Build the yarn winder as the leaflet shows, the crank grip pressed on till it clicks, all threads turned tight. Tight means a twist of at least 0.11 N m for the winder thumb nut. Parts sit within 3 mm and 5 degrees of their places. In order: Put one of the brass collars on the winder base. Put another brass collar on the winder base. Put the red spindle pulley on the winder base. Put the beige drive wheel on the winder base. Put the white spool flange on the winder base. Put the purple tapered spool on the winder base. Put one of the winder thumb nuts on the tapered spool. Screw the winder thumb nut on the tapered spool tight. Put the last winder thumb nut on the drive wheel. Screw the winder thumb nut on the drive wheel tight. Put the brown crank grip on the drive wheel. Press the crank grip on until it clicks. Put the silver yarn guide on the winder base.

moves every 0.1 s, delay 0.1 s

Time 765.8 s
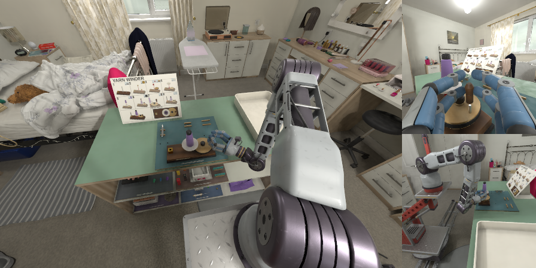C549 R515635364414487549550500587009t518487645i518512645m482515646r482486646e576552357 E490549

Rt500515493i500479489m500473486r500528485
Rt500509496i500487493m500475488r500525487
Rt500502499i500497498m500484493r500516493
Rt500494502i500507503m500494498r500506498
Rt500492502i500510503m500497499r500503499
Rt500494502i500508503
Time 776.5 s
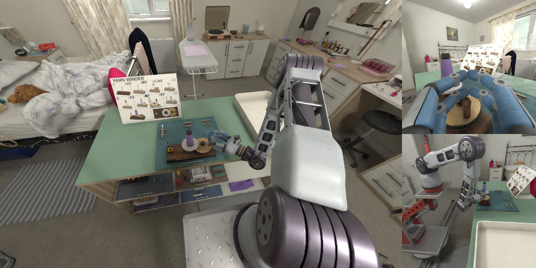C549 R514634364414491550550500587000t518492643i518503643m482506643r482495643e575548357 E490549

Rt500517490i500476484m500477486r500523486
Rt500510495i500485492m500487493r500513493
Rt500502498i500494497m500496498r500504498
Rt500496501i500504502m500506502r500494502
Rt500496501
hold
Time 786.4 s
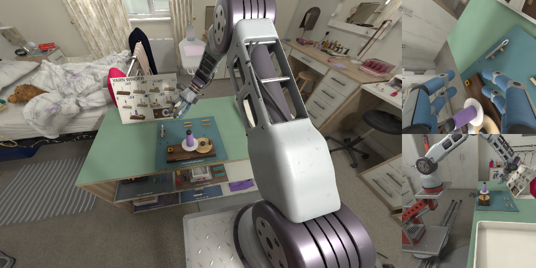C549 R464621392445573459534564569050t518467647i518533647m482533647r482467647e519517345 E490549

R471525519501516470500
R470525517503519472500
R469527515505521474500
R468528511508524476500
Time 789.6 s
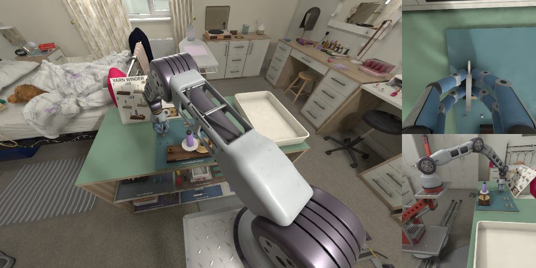C549 R437662401500600500599500517005t518490647i518511647m482509646r482488646e483543340 E490549

Rm500494498
Rt500507497i500490496m500492497r500507497
Rt500509496i500489495m500491496r500509496
Ri500488495m500490496r500510496
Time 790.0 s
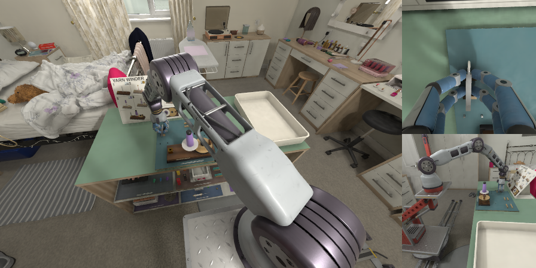C549 R437662401500600500599500517005t518490647i518511647m482510646r482488646e483543340 E490549

hold
Rt500509496i500487494m500489495
R500498501500499499500r500510496
R498491502501493498500
R495485502503484496500t500510496m500489495r500511496
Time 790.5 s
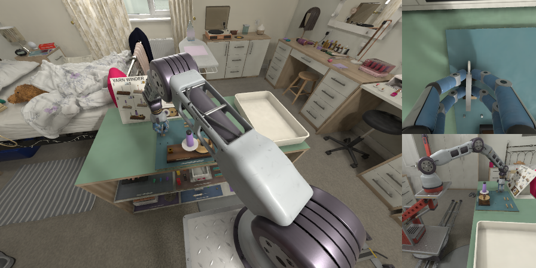C549 R437661401500600500598500518005t518490646i518511646m482509646r482488646e483543340 E490549

R492483501504473492500i500486494
R491486501504464488500
R492489499504461486500
R493491497503461484500
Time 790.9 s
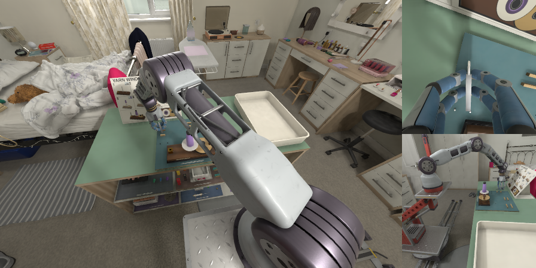C549 R435655402510599507584488552005t518490647i518511646m482509646r482488646e479542336 E490549

R494492495501462483500
R495494493500463481500t500509496i500487495m500490496r500510496
R498494489498464480500
R501495486497465478500
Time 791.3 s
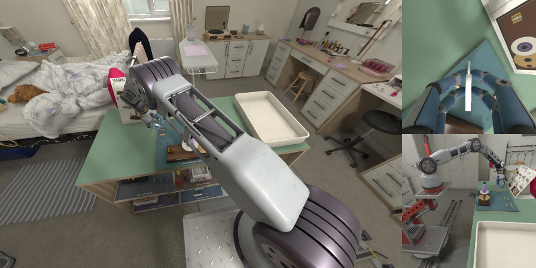C549 R433651401527594519537471588005t518490647i518511646m482509646r482488646e472543331 E490549

R505495485495466477500
R506495483494467476500
R508494482493468475500i500488494m500491496r500509496
R509493481492470474500i500488495r500509497
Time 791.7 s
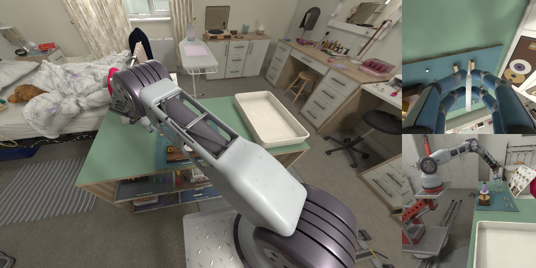C549 R435649395544584532479476595005t518490647i518511647m482509646r482488646e467542324 E490549

R511493482492471473500
R511493482491471472500
R511493483491473472500r500509496
R511494483491474471500
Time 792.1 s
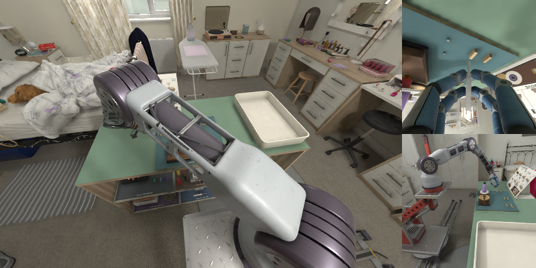C549 R440645387557569545434505575005t518490647i518511647m482509646r482488646e462540317 E490549

R510494484490475470500
R509494486490476469500
R508494487490476469500
R507495487490477469500
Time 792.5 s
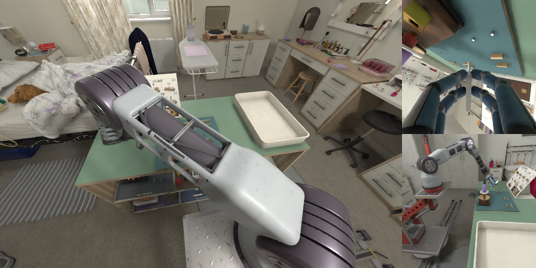C549 R445641380563547562424552539005t518490646i518511647m482510646r482488646e457540309 E490549

R507495487491479468500
R507496488491479467500
R506496489491480466500
R506496489492481465500i500487494m500490496
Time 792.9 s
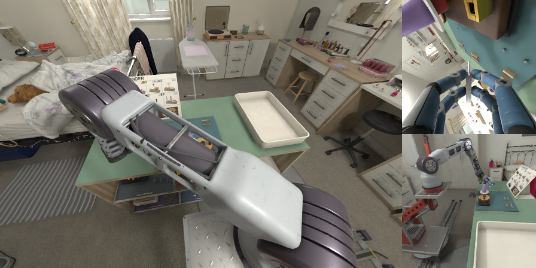C549 R447639376558527577451587506005t518490646i518511647m482510646r482488646e454541304 E490549

R506497489492482465500
R507496489492483465500
R506496489493483464500
R506496489494483464500
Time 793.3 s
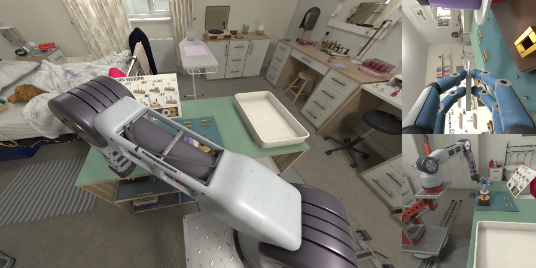C549 R450637372547512588495599489005t518490646i518511646m482510646r482488646e452542301 E490549

R507496489495484464500
R508495488495485463500t500510496
R508495487496485462500
R508495487497485463500
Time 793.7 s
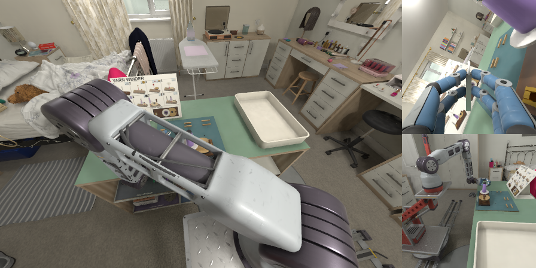C549 R452635367527499596551585486005t518490646i518511646m482510646r482488646e451542299 E490549

R508496486497485463500
R509496485498486463500
R510499483499486464500
R510502483499486466500
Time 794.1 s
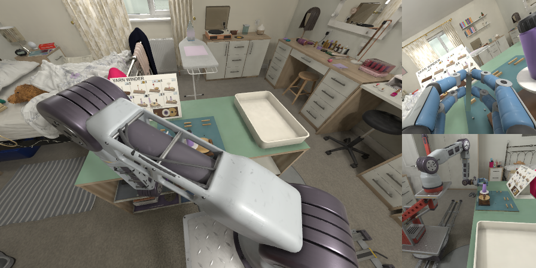C549 R455632361502496600590544500005t518490647i518511646m482510646r482488646e451540299 E490549

R509504486499488472500
R508505489500492479500
R505504494500496489500t500509496m500491497r500508497
Ri500488495
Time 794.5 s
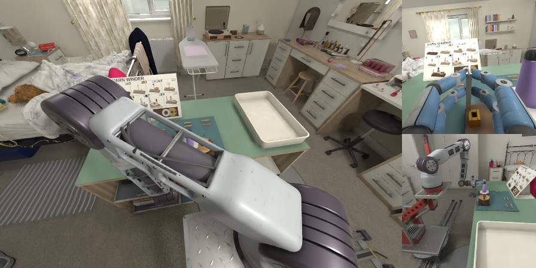C549 R458634355484500599599503516005t518490647i518511646m482510646r482488646e452541300 E490549

hold
hold
R501502501501500499500r500507497
R502505502502500497500
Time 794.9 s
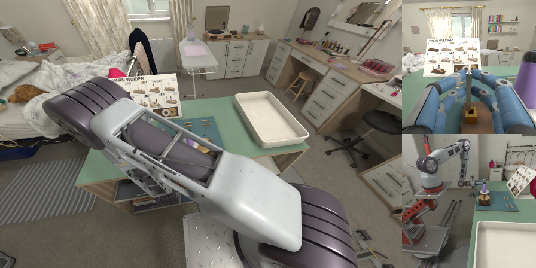C549 R458634354483500599599500517005t518490647i518511646m482510646r482488646e452542300 E490549

R501506502501500497500
R501505501501499498500t500508496m500492496
R501506500
R501506500500500500500
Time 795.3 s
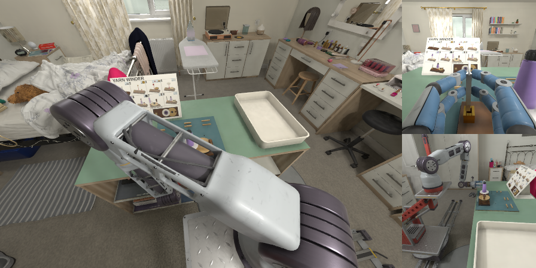C549 R459637355482499598598496518005t518490646i518511646m482509646r482488646e451545302 E490549

R500503500t500510495i500487494m500491496r500509496
Rt500512495i500484493m500488495r500512496
Rt500512494i500483492m500487494r500513495
Rt500513494i500482492m500486494
hold
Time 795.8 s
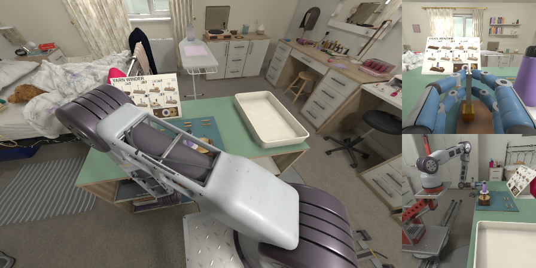C549 R459638355482499598598496518004t519490646i518511646m482509646r482488646e451546302 E490549

R500499500t500512495
R500497500i500483492m500487495r500512495
R500497501
R500498502
Rt500511495i500484493m500488495r500511496
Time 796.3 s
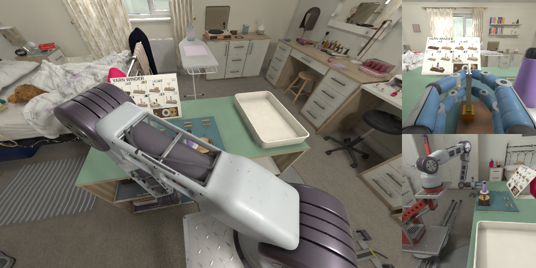C549 R459637355482499598598496518004t519490646i518511646m482509646r482488646e451545302 E490549

Ri500485493m500489495r500510496
Rt500510496i500486494m500490496r500509497
hold
Rm500491496
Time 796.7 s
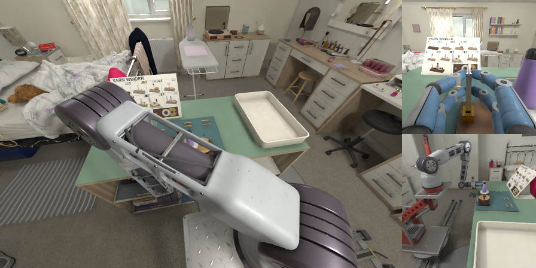C549 R459637355482499598598496518005t519490646i518511646m482509646r482488646e452545302 E490549

R500501500i500487494
R500502500t500509496i500488495m500492497r500508497
R500503500r500507497
R500503500t500508496m500493497
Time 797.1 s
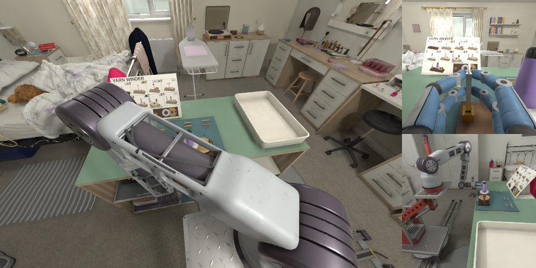C549 R459638355482499598598496518005t519490646i518511646m482510646r482488646e452546302 E490549

R500503500i500489495
R500502500
R500502500t500509496i500487495m500491497r500508497
R500501500t500511495i500485493m500489495r500510496
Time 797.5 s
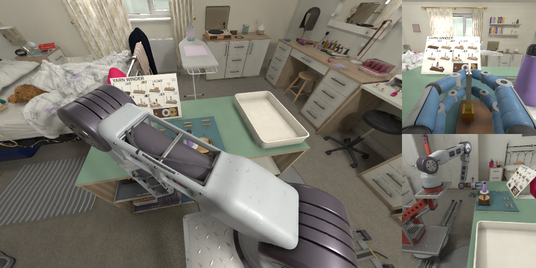C549 R459639355482499598598496518005t519490646i518511646m482510646r482488646e451547303 E490549

Ri500484493m500488495r500511496
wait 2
R500503500m501489495
R500506500
R500508500
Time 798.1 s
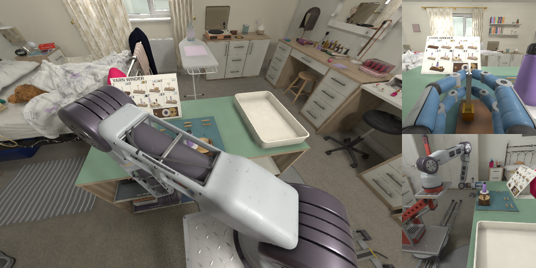C549 R459640355482499598598496518005t519490646i518511646m482509646r482488646e451548303 E490549

R500508500
R500507500
R500506500
hold
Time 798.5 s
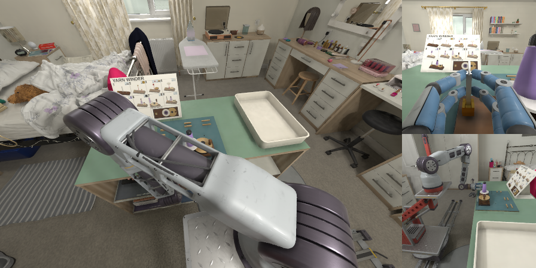C549 R459643355482499598598496518005t519490646i518511646m482509646r482488646e450551303 E490549

R500501500
hold
hold
Rt500485500i500508499m500507499r500492500
Rt500489498i500507499r500493499
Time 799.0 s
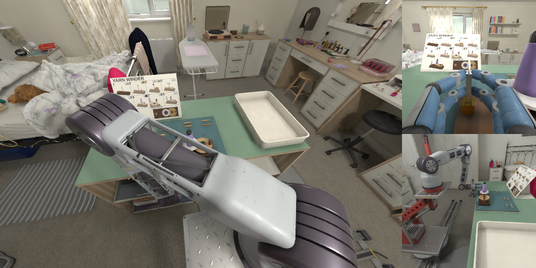C549 R459643355482499598598496518007t519488646i518511646m482510646r482487646e450552303 E490549

Rt500491497i500507499m500507499r500493499
Rt500485499i500510500m500509500r500491499
Rt500488502i500512501m500511501r500488501
Rt500492502i500513501m500512501r500489501
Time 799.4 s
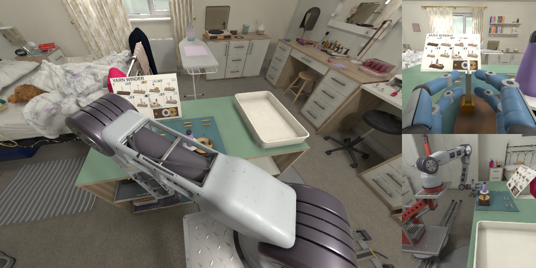C549 R459643355482499598598496518036t519470645i518522645m482520645r482476645e450552303 E490549

Ri500509501m500511501
Rt500501501r500497501
hold
hold
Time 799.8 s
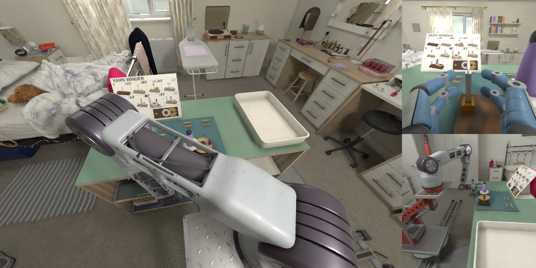C549 R459643355482499598598496518046t519469646i518531646m482530646r482469646e450552303 E490549

R502498490i500499500m500500501
R503495479
R505490467m500499500
R507485462
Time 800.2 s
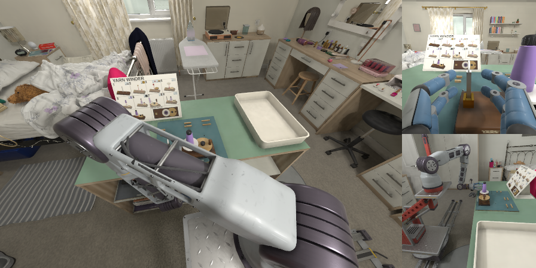C549 R460641347482499598598496518045t519469647i518530646m482531647r482469647e447550295 E490549

R506485465
R505489473
R503493485
hold
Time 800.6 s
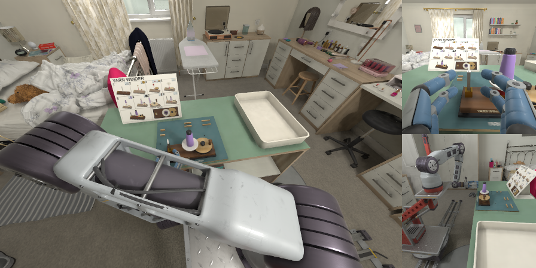C549 R462636335482499598598496518045t519469647i518530646m482530647r482469647e443547281 E490549

hold
hold
hold
hold
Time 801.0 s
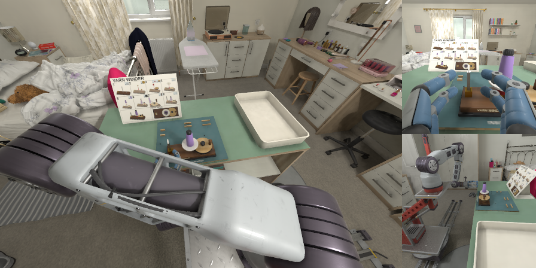C549 R462636335482499598598496518045t519469647i518530646m482530647r482469647e443547281 E490549

hold
hold
hold
hold
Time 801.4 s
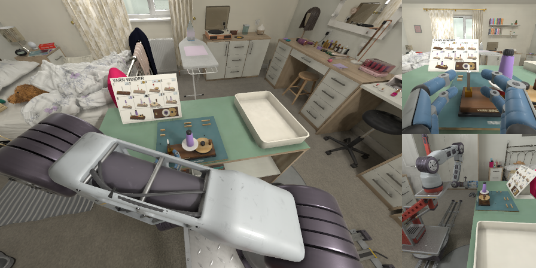C549 R462636335482499598598496518045t519469647i518530646m482530647r482469647e443547281 E490549

done
